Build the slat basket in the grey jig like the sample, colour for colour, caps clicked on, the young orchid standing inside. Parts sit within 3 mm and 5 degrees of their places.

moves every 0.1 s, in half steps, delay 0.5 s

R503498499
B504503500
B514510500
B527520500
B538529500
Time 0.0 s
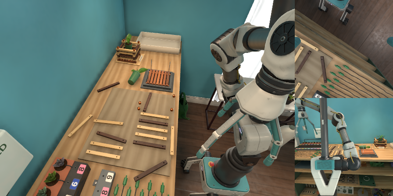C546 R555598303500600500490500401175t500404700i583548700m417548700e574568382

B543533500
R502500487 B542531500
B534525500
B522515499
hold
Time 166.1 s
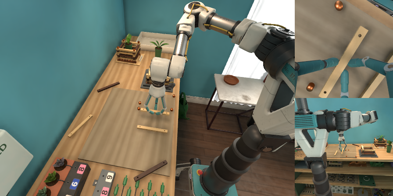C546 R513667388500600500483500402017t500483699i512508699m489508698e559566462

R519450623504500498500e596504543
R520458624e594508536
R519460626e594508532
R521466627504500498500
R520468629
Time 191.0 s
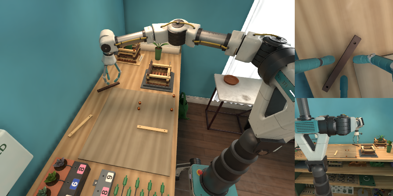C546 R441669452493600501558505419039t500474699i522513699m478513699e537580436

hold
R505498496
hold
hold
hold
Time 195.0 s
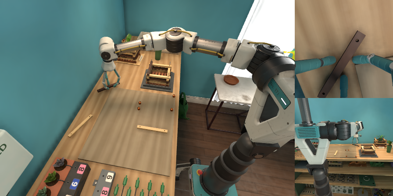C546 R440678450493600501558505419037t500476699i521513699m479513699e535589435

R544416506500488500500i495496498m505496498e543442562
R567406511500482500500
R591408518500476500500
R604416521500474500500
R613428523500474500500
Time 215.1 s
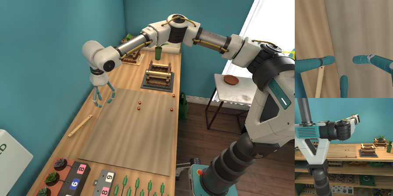C546 R442655388493600504567508426039t500474699i522513700m478513700e532571426

hold
hold
hold
hold
R504498498
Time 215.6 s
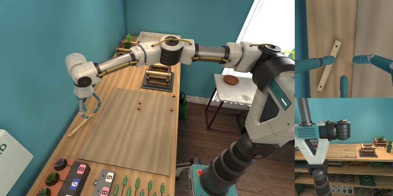C546 R426662377491600503579508440039t500474699i522513700m478513700e524582397

hold
hold
R506496499e498502492
Re498504496
R506494499e496506502
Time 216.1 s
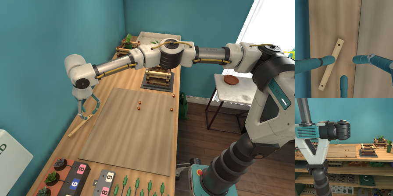C546 R425662377490600503579509440039t500474699i522513700m478513700e523584394

Re496510507
R507494497e493514510
Re495516511
Re494516513
Re493520514
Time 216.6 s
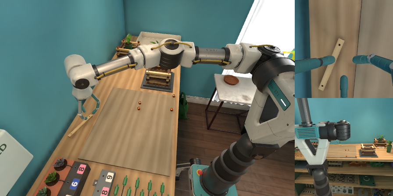C546 R425662377490600503579509440039t500474699i522513700m478513700e523584393

Re493522514
Re493522514
Re492522512
R504494498e492522509
R504494498e491524511
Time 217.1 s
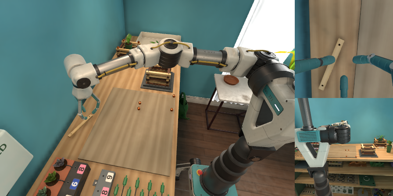C546 R425662377490599503579509440039t500474699i522513700m478513700e523585397

Re489524512
Re490526515
Re488526514
Re488528514
Re488528514
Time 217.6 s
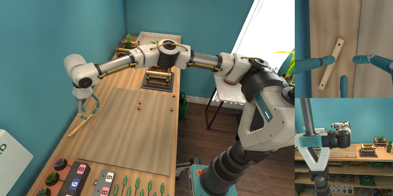C546 R425662377490599503579510440039t500474699i522513700m478513700e522589402

Re487530513
Re487530513
R504498498e485530512
Re487530513
R504498498e486530510
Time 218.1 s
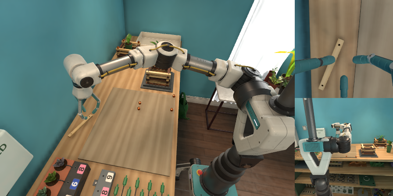C546 R425662377490599503579510440039t500474699i522513700m478513700e520593406

Re486528507
Re486528507
R504498498e484528506
R502502497e485526504
Re489520502
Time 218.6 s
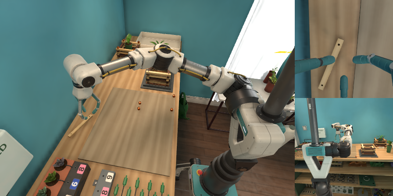C546 R426662377490599503579510440039t500474699i522513700m478513700e518598411

hold
R504498498e492514497
hold
hold
hold
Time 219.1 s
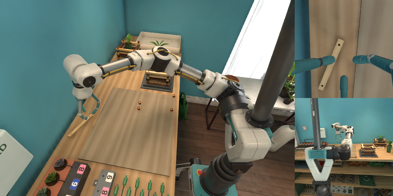C546 R425662377490599503579509440039t500474699i522513700m478513700e516603414

hold
hold
hold
R494506494500496500500
R486512488500492500500
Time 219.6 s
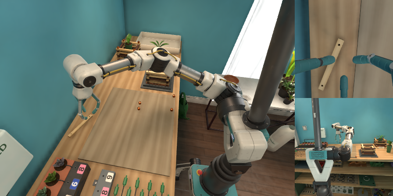C546 R426662377490599503579509440039t500474699i522513700m478513700e515604415

R473522482503488499500
R465530477503486499500
R464534478502486501500
R465534484501486503500
R475528490499490502500
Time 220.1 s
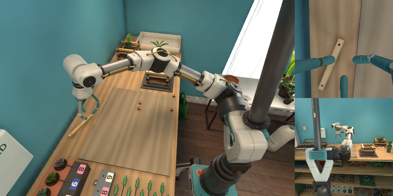C546 R425662376490599503580509441039t500474699i522513700m478513700e515605415

R483522496
R492512497500496500500
R498504499502498501500
hold
hold
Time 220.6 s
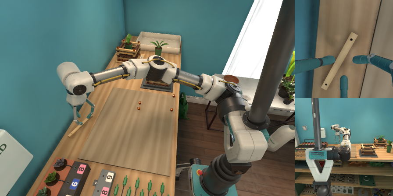C546 R418668373490600503585510448039t500474699i522513700m478513700e511610405

hold
hold
hold
R506498499
R508500498
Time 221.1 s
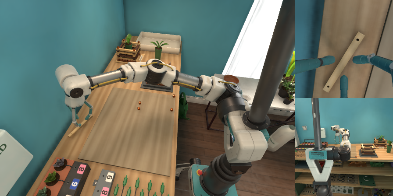C546 R415671373490599502587510451039t500474699i522513700m478513700e510612401

hold
hold
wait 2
R499508490
R498520482
R497530479
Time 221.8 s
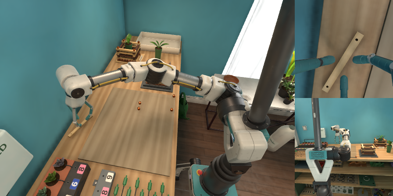C546 R416671373490599502587510451039t500474699i522513700m478513700e510612402

R498532484
R501524491
R502518497
hold
hold
hold
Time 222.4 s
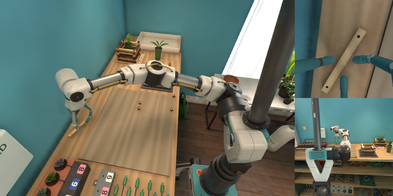C546 R415675370490599502587510451039t500474699i522513700m478513700e509614400

hold
R504500498t500505500i495497500m505497500
R504502498t500511500i490494500m510494500
Rt500512500i490494500m511494500
R504498498t500503499i496497498m505497498
R504488498t500504498i495496497m505496497
R506478499
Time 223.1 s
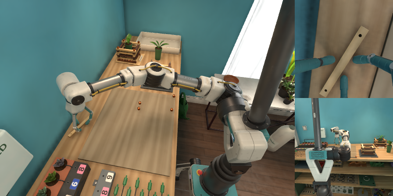C546 R415678370490599502587510451039t500474699i522513700m478513700e509616401

R518456502500504500500t500508499i494495499m506495499e507478507
R533444508500506500500e515464532
R549438521500512500500
R555438530500514500500t500507498
R552448530498514499500
